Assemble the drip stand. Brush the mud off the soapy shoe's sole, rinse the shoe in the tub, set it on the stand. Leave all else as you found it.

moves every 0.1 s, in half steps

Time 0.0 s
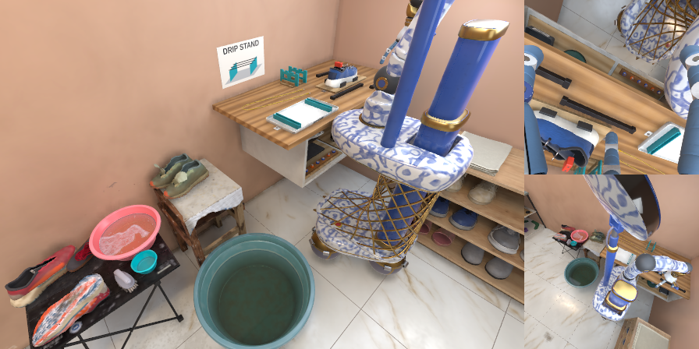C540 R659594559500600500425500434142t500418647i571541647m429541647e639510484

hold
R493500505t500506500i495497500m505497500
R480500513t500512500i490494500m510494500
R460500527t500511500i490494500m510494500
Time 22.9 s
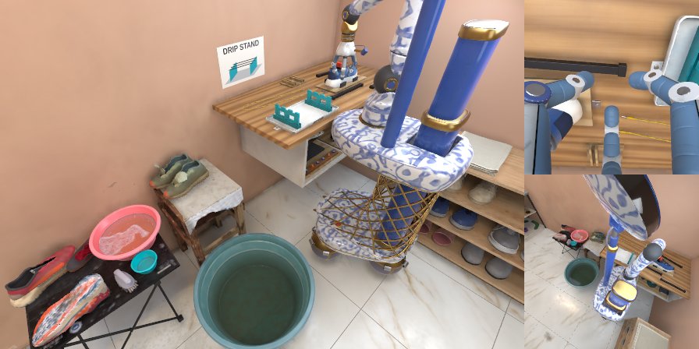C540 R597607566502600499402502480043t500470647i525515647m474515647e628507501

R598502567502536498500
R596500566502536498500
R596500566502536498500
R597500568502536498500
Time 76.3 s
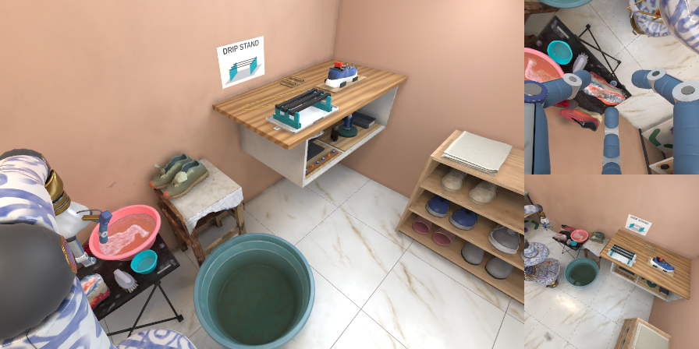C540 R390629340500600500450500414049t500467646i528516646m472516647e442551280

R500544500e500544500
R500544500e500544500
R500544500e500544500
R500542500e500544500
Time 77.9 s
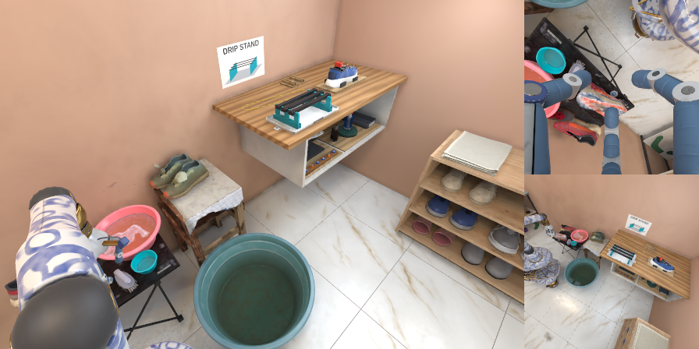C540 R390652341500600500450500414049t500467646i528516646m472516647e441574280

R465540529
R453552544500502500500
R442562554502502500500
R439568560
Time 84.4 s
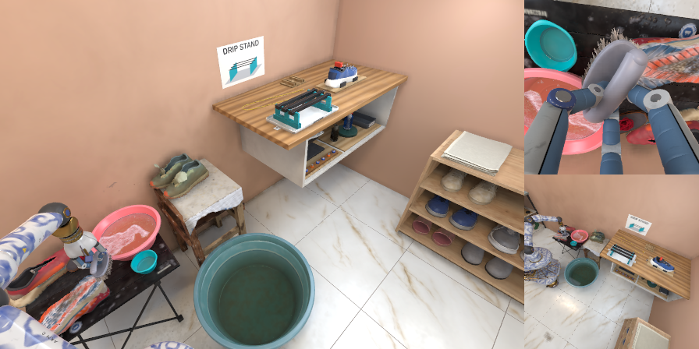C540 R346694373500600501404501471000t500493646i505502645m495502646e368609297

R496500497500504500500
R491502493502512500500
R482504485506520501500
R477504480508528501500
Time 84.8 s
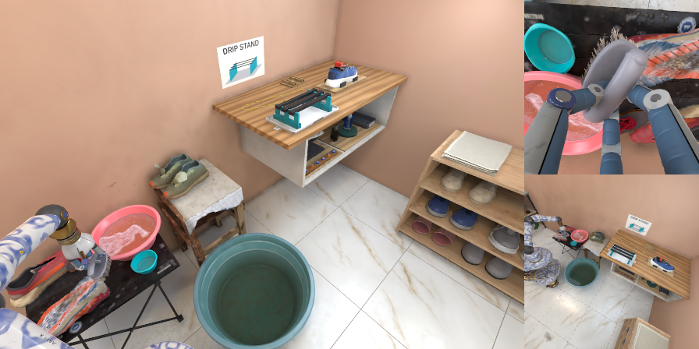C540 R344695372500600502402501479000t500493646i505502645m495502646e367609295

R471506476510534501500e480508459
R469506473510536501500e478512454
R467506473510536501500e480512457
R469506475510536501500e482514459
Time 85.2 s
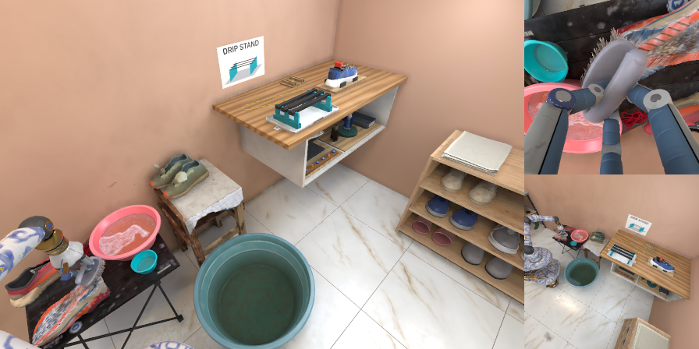C540 R338696367501600509400501504000t500493646i505502645m495502646e363611286

R467506475510538501500e480518459
R467506473510538501500e480520459
R469506473510536501500e482520459
R469508475510536501500e481524461
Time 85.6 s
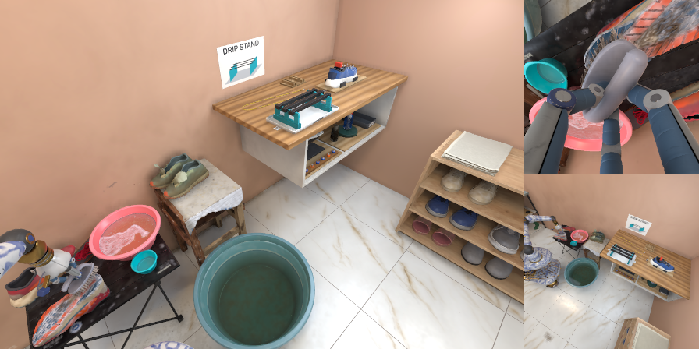C540 R331697362504599516405498531000t500493646i505502645m495502646e359615278

R469512475510536501500e481530463
R471516478512538502500
R475522480510536501500
R480526483510536501500
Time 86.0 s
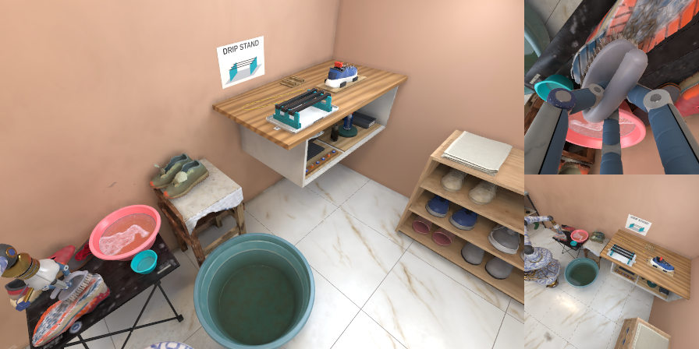C540 R325701357508597522416494554000t500493646i505502645m495502646e355622271

R488530488508530501500
R491528493508524503500
R498524500504514503500
R502518502502506500500
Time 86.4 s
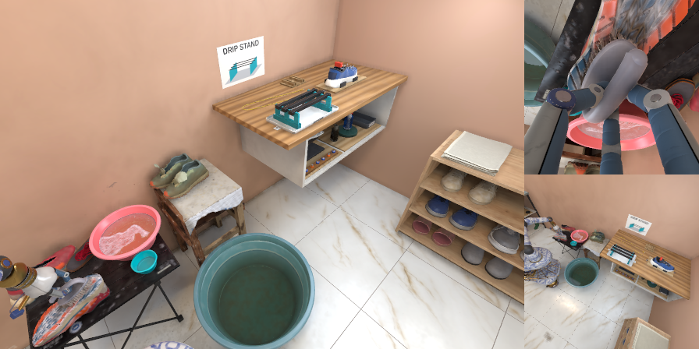C540 R324706356511596525427490568000t500493646i505502645m495502646e353628268

R502512502
R500508500
hold
R502504500
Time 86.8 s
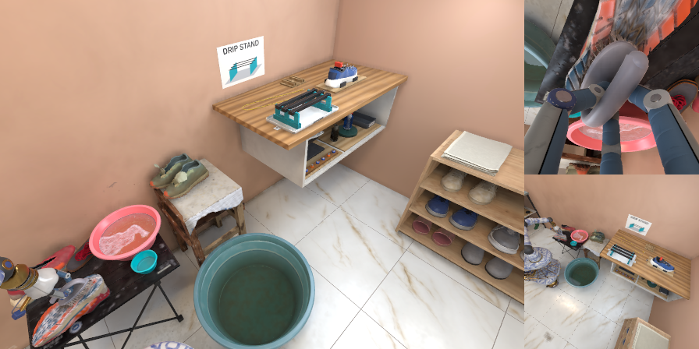C540 R324708356511596526428490568000t500493645i505502645m495502646e352629268

hold
hold
hold
R491506493
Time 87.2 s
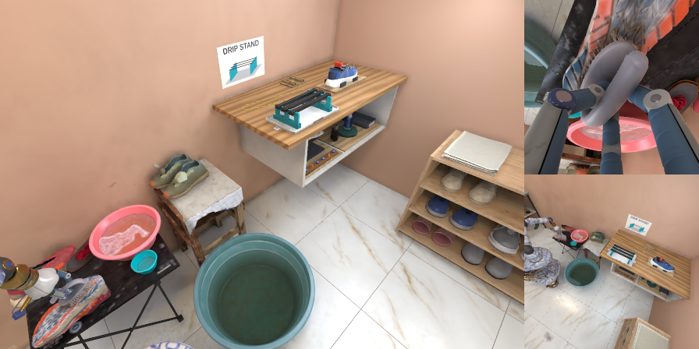C540 R324708356511596526428490568000t500493645i505502645m495502646e352629268

R482510483e496514487
R472514472
R467516465e498506488
R465516465e501498492
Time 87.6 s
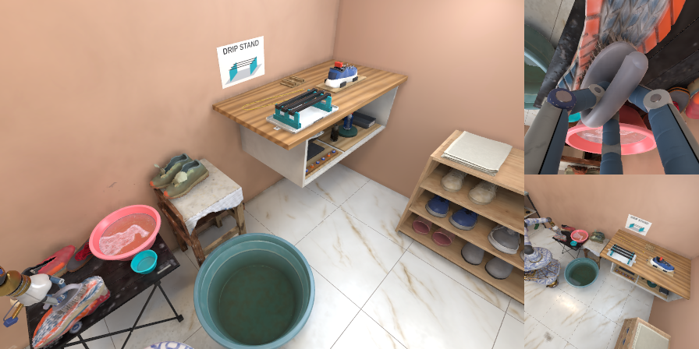C540 R319710351512596526428490568000t500493645i505502645m495502646e352631266

R465516465e503494496
R467514465e502492498
R472506470e504486503
R488492486e507478507
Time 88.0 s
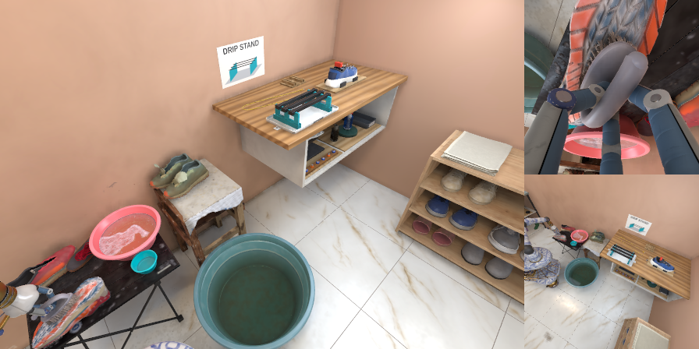C540 R312712344512596526428491568000t500493645i505502645m495502646e352629265

R507478507
R530474531
R548476547
R553480552
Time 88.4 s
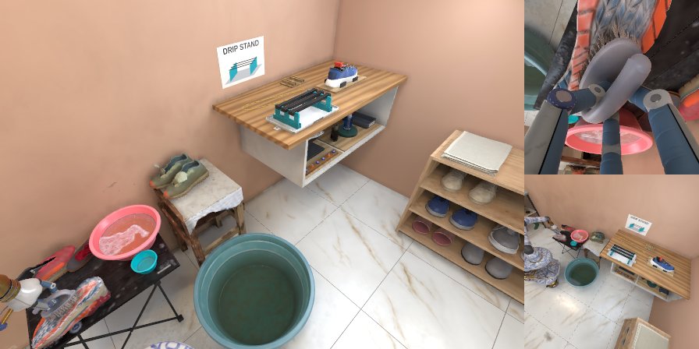C540 R317708349511596525428490568000t500493645i505502645m495502646e354623268

R544486545
R527502526
R509514507
R488518488
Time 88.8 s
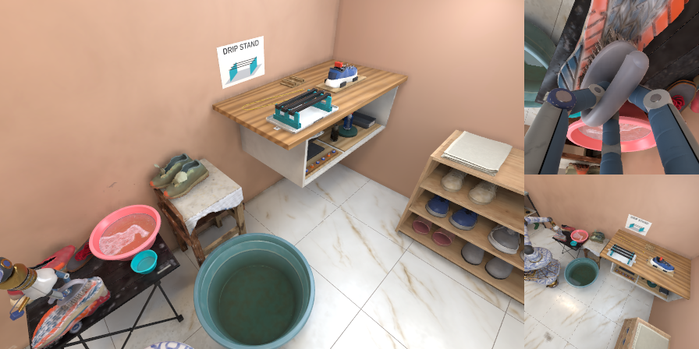C540 R323708355511596525428490568000t500493645i505502645m495502646e355621272

R473516474
R467518465
R465518463e489524480
R463518462
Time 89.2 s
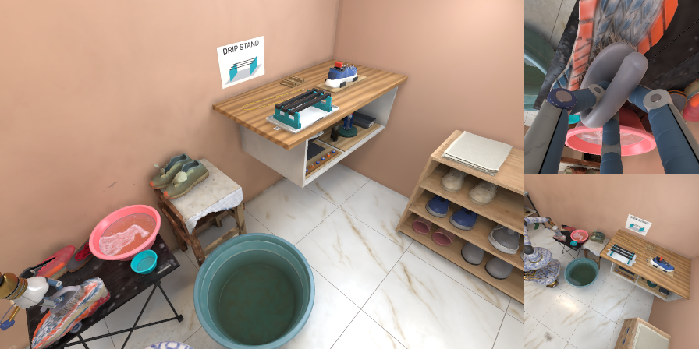C540 R317711349511596526428490568000t500493645i505502645m495502646e354624269

R465516465
R472506470
R482494481
R505482505
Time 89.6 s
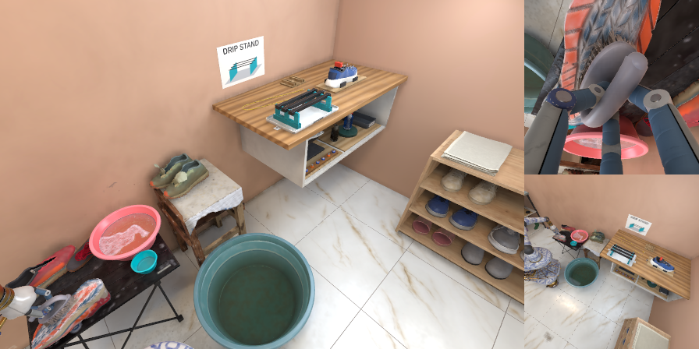C540 R312712344512596526428490568000t500493645i505502645m495502646e353627266

R528476528
R546474547
R551478552e509480523
R542488542
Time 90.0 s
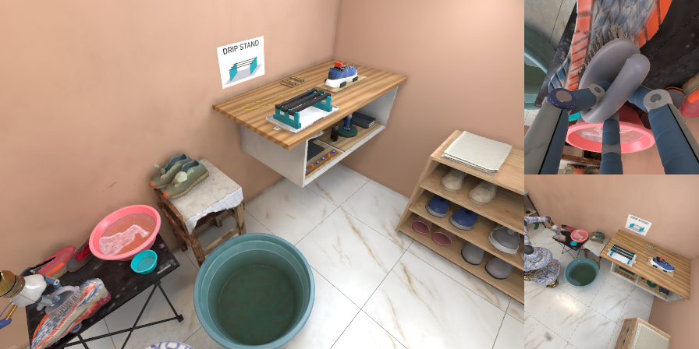C540 R318707350511596525428490568000t500493645i505502645m495502646e355622270

R529502526
R509510507
R493516493
R477516478
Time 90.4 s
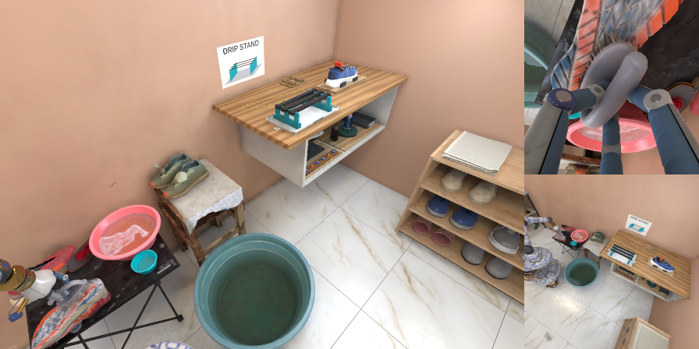C540 R322708354511596526428490568000t500493645i505502645m495502646e355622271

R468518469
R463518462
R463518462
R465516465
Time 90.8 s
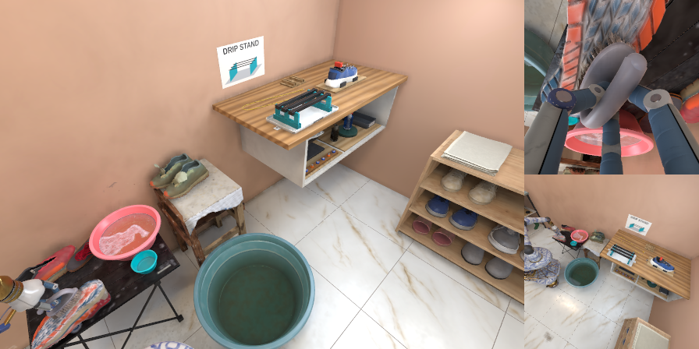C540 R315711348511596526428490568000t500493645i505502645m495502646e354625268

R470512467
R482498481
R498482498
R523474523e505486507
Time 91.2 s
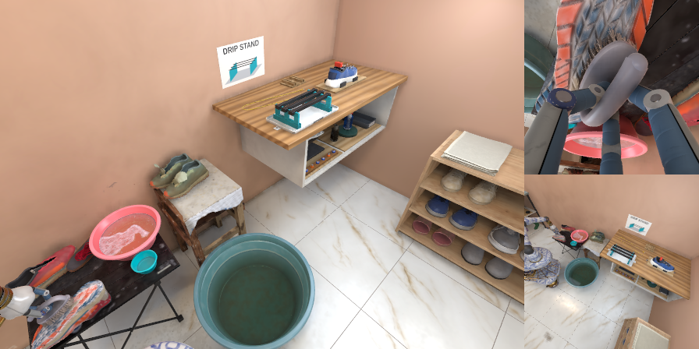C540 R311712344511596526428490568000t500493645i505502645m495502646e353626266

R544474543e508480517
R553480552e509478523
R549484550
R532498533
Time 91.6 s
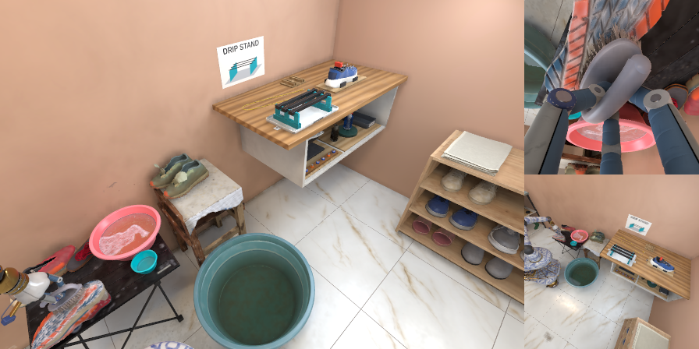C540 R321707353511596525428490568000t500493645i505502645m495502646e355622270

R512512512
R493518491
R477516477
R468518467
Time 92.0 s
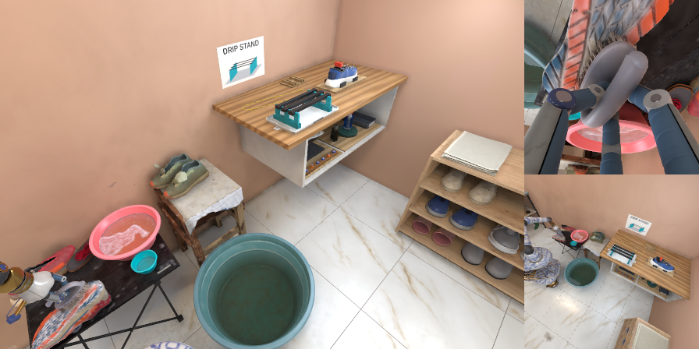C540 R321709353511596526428490568000t500493645i505502645m495502646e355623270

R465518465
R463518462
R465516465
R470508469
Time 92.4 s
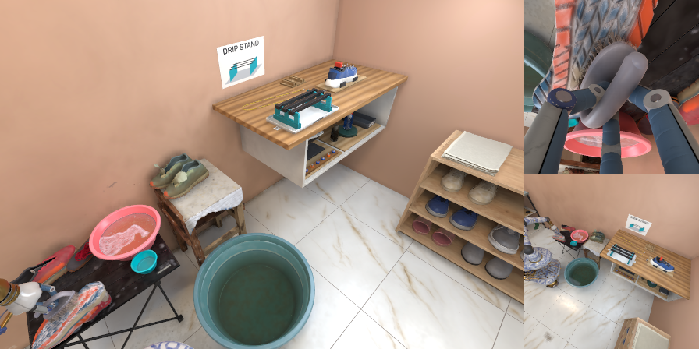C540 R313712346511596526428490568000t500493645i505502645m495502646e353626267

R475496474e496512487
R482478481
R491464491498496500500
R506456501494484499500
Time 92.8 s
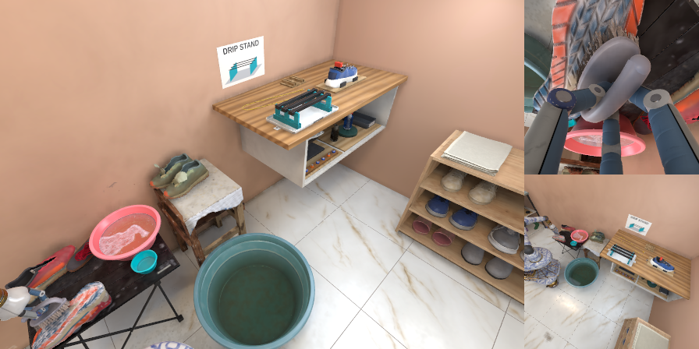C540 R310708342511596525427491568000t500493645i505502645m495502646e354626265

R521456511492472499500
R537464523490466501500
R548476533490462499500
R553484540490462499500e523458534
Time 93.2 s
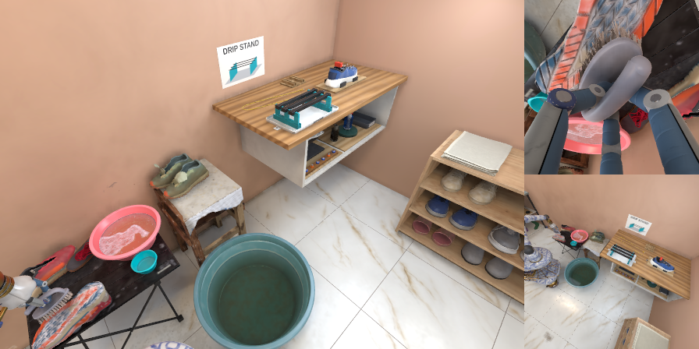C540 R316701346506598521413495550000t500493645i505502645m495502646e359615269

R553486540490462499500
R555488538488462498500
R555488538488462498500
R555488540490462499500
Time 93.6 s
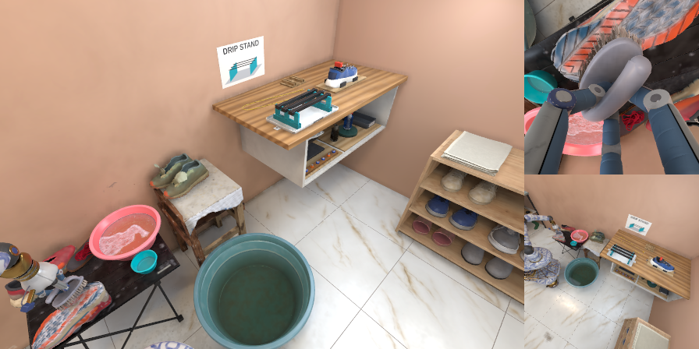C540 R327699354502599514403498524000t500493645i505502645m495502646e364607278

R553486540490462499500
R553486538490460499500
R553488538490460499500e526486546
R555488538490462497500
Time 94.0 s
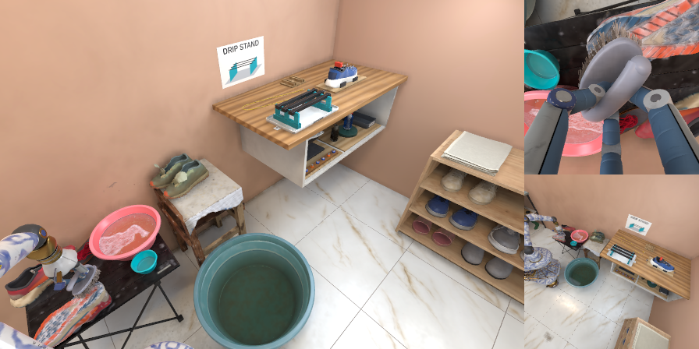C540 R338696362499600507400500496000t500493645i505502645m495502646e370602288

R553488540490464497500
R546490533490468499500
R535492525492474499500
R520494515496484499500
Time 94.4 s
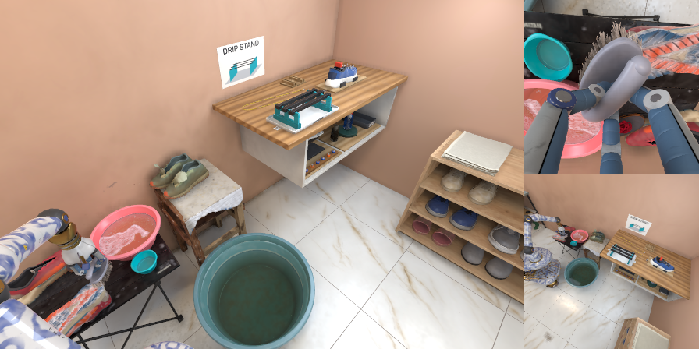C540 R348694368500600500404500473000t500493645i505502645m495502646e375601297

Rt500521486i475486478m528485476
Rt500520487i476487480m527485478
hold
hold
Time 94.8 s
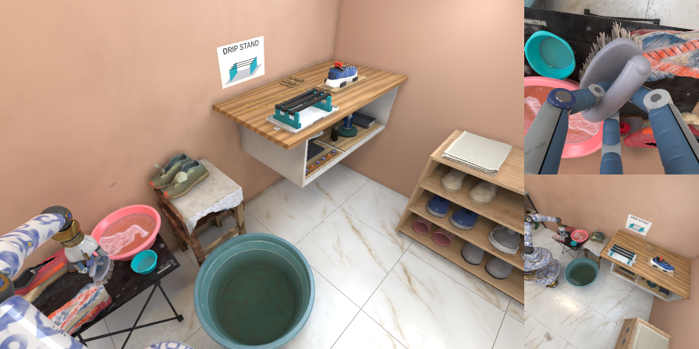C540 R349694369500600500404500471000t500493645i505502646m495502646e376601298

R502500502500496500500
R503502507500488502500
R504504513501478504500t500518489i478488483m524487481
R508506517501470504500t500513493i484491489m519490487
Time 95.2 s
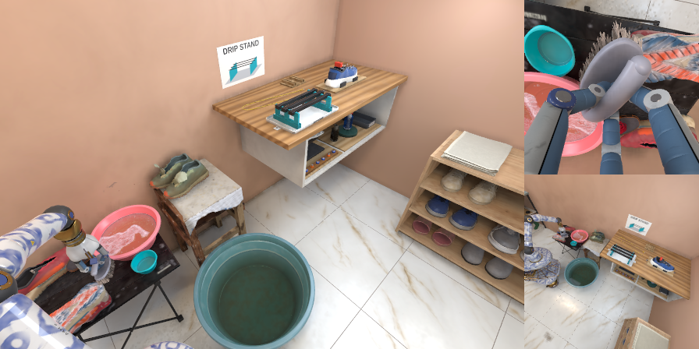C540 R349695370499600500406499465000t500493645i505502646m495502646e376601299

R509510520501466504500e507502519
R509512520501464506500e507504521
R506516515501462506500
R506518515501460506500
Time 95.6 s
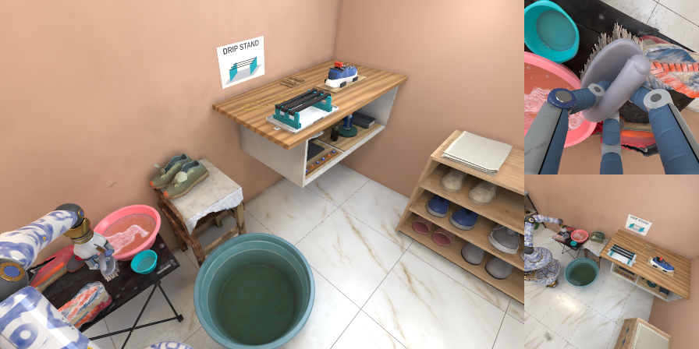C540 R350697374495600500418496443000t500493646i506502646m495502647e378602304

R505522511501460506500t500515491i482490487m520489485
R505524509501462506500
R503526505501466504500t500517490i479489484m523487482
R502532502501470504500
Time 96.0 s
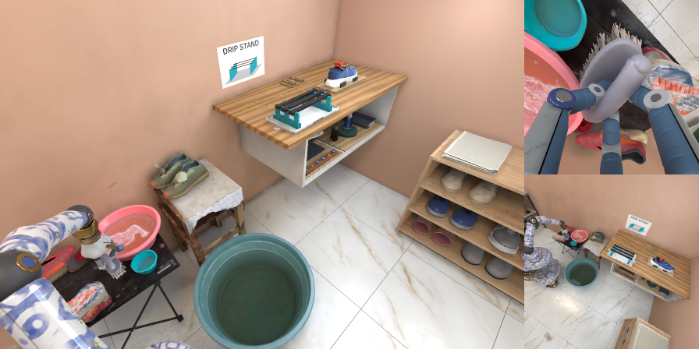C540 R351703376491600498439493421000t500493646i506502646m495502647e381602309

R500544500501478504500
R500558500500486502500
R502566500t500518489i478488483m524486481e483532520
R500570500t500520487i475486479m527485477e481534518
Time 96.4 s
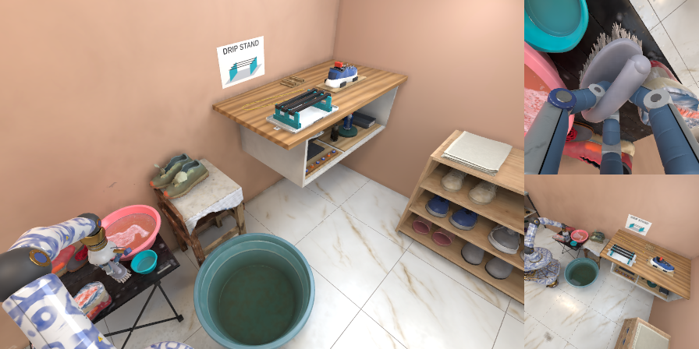C540 R351714376490599497449492414000t500493646i505503646m495502647e379607313

R500566500t500523485i473485476m529484474e485532518
R500560500i472485475m530483473e489530519
R500548500t500514490i481490484m520489482e490524513
R500536500t500496498i500501496m500500495
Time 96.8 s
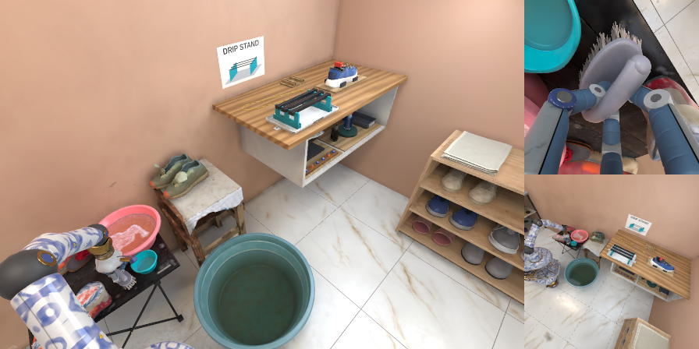C540 R351727376490599497449492414000t500493646i505503645m495503646e377614317

R500522500t500485501i515509501m485509500
R500514500t500483502i516510502m484510501
R500508500t500486502
hold
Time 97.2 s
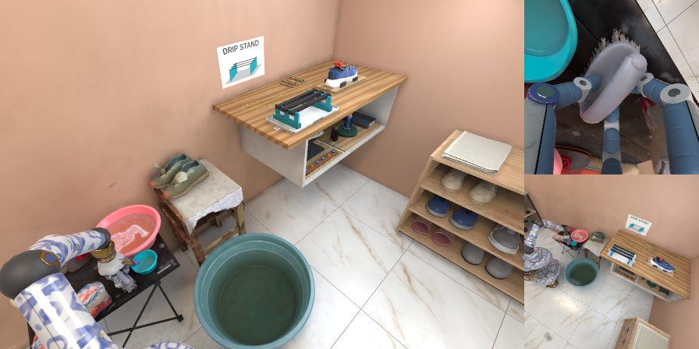C540 R351730376490599497449492414029t500477647i519511646m481511646e376616318

Rt500498500
hold
hold
R500496498
R500492498t500497500i503501500m497501500
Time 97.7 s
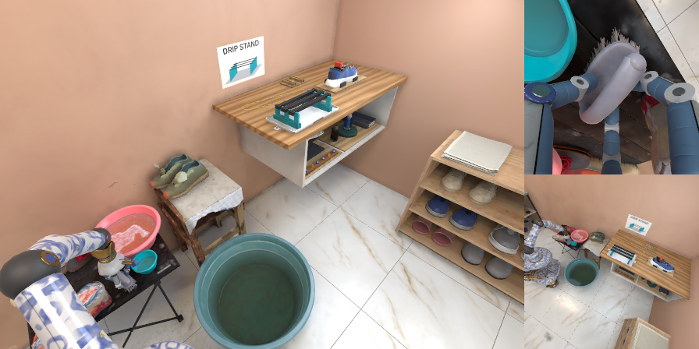C540 R351730376490599497449492414034t500475647i522513647m478513646e376615318

R499484496t500491500i507504500m492504500
R497476495t500486500i512507500m488507500
R497466495t500484500i515509500m485509500
R497458495t500483500i516509500m484509500
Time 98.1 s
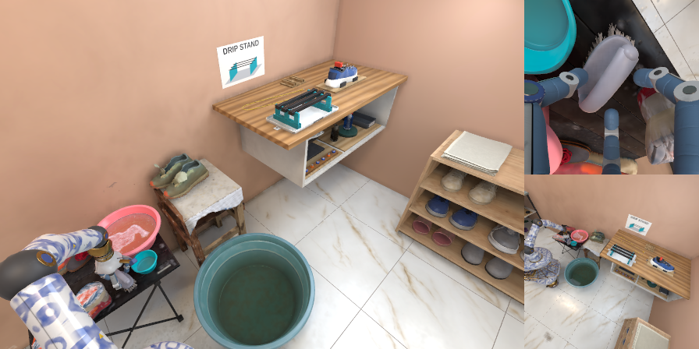C540 R351726375490599497449492415060t500461647i533519647m467519646e377612316

R499450496500504500500t500483500i516509500m484509500
R500446498502510500500t500482500i516509500m484509500
R500446500502520498500t500482500i516509500m484510500e500474470
R498450498502530498500t500482500i516509500m484510500e495480465
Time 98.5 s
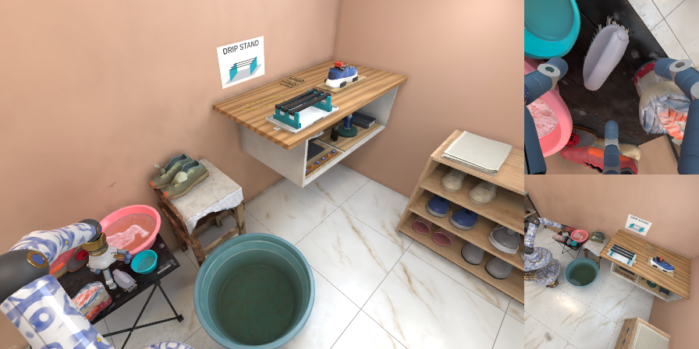C540 R351715375490599499443493418105t500439647i552530647m448530647e378606311

R497456495504536499500t500485500i516509500m484509500e493482465
R495458495504538499500t500489500i512507499m488507499
R487462490504538499500t500493500m493504500
R482466483504538499500t500494500
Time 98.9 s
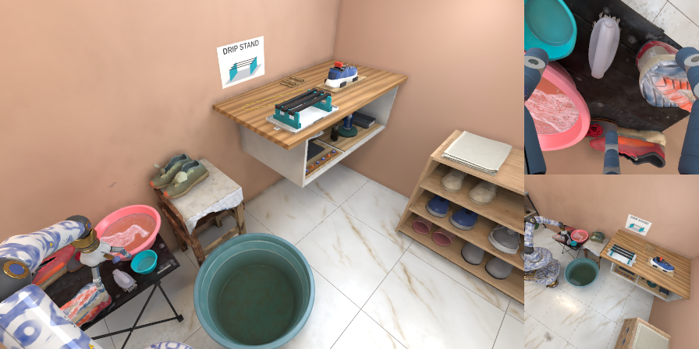C540 R349706374491599505423496436141t500422647i568539647m431540646e377602304

R477474478504538499500t500497499
R473480476504538499500t500500499
R469490473505538497500t500501500
R468494471505538497500e470512455
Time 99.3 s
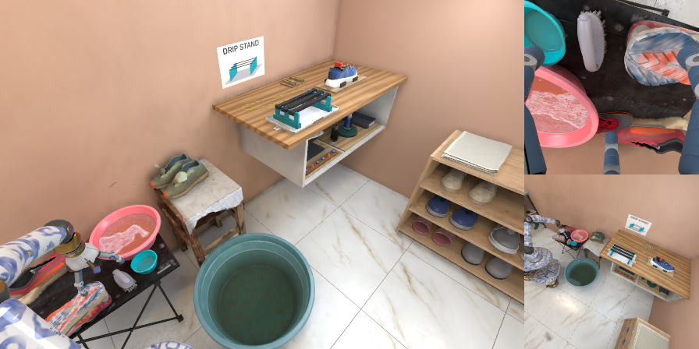C540 R344702369494599510408499460142t500420646i569539646m430540647e374601295

R468498471504538499500e468514455
R468500471504538499500
R466500471504538499500
R466500471504538499500
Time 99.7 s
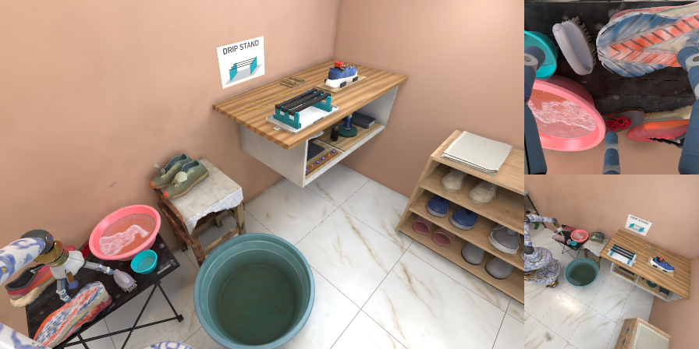C540 R338702364499599514401501483142t500420647i569539646m431540647e368605286

R468500471504538499500
R468500471504538499500
R466500471506538499500
R468500471506538499500e473532464
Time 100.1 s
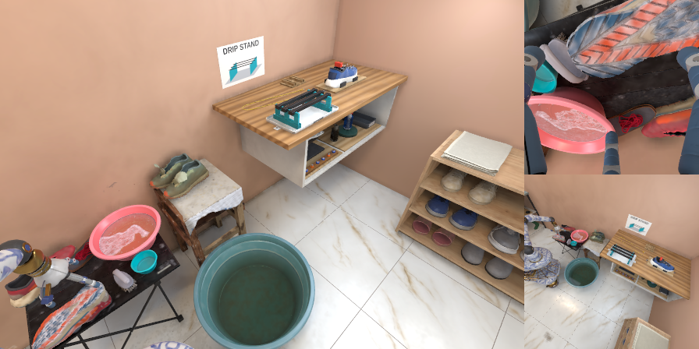C540 R330702357505598517401502515142t500420647i569539646m431540647e363609279

R467502473504538499500
R467504473504538499500
R467506473504538499500
R469512473504538499500
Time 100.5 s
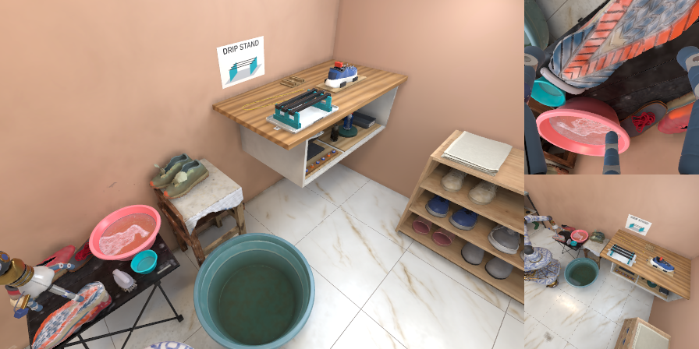C540 R325702352510598519407503538142t500420647i569539646m431540647e358616273

R473520478504538499500
R477526480504538499500
R484532486504536499500
R489534490504534501500e482540497
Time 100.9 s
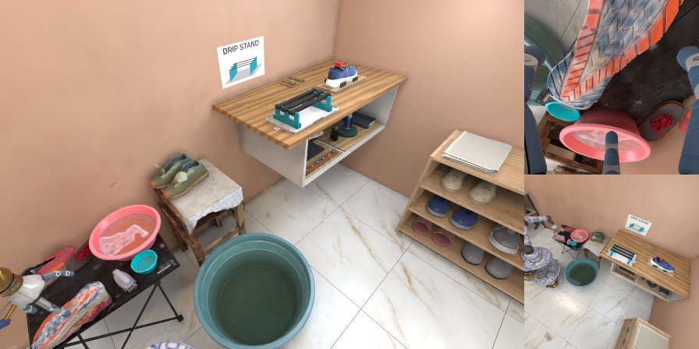C540 R319708347518597518424502564142t500420647i569539646m431540647e354624272

R494526497502526500500e488532500
R498516498502516500500
R500508500
R500502500500502500500
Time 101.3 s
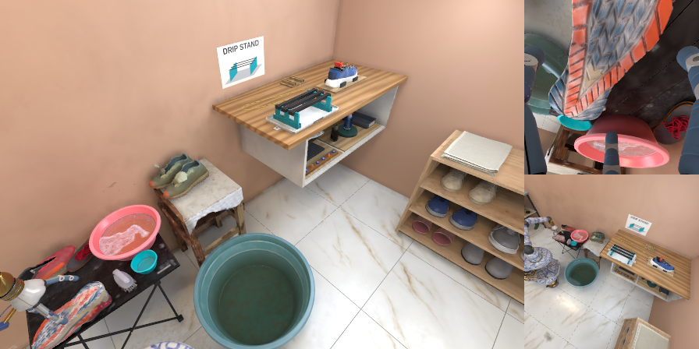C540 R319712347520596517433501574142t500420647i569539646m431540647e352629271

hold
hold
R500506500
R502514500
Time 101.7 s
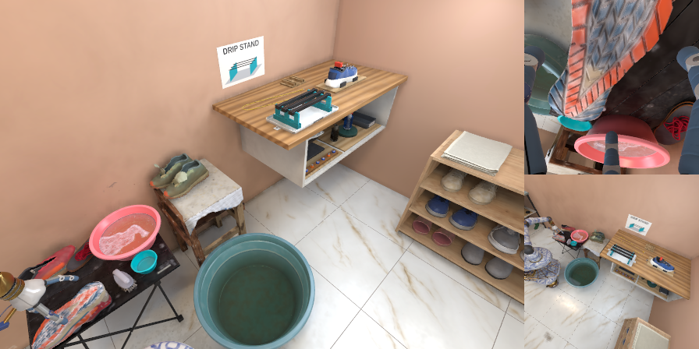C540 R319712347520596517433501574142t500420647i569539646m431540647e352629272

R504526503502500500500
R504532503
R506536503502500498500
R508534503
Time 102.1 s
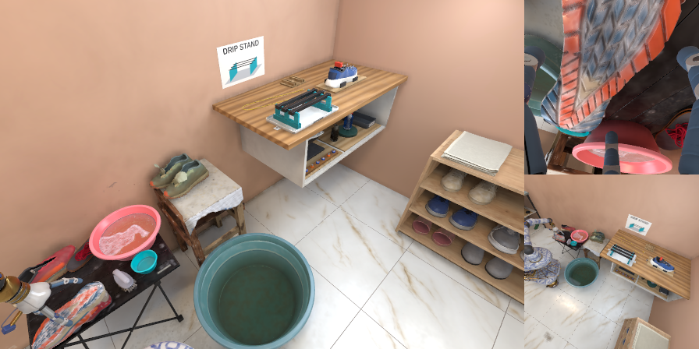C540 R319718347521596518433501574142t500420647i569539646m431540647e351632272

R508534503
R508532503t500503500i497499500m502499500
R508526503t500505500i495497500m504498500
R508518501
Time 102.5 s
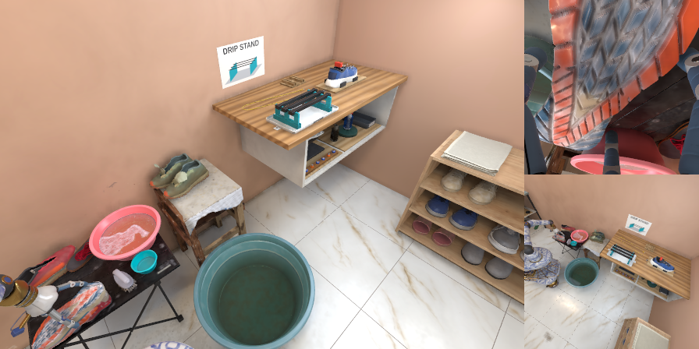C540 R321725348521596518433501574138t500423647i566538647m433539647e350635273

R506514501t500504500i496497500m503498500e497512495
R506512499i496498500m503498500
R506512499t500502500i496498500
R506512499t500503500i496498500m503498500
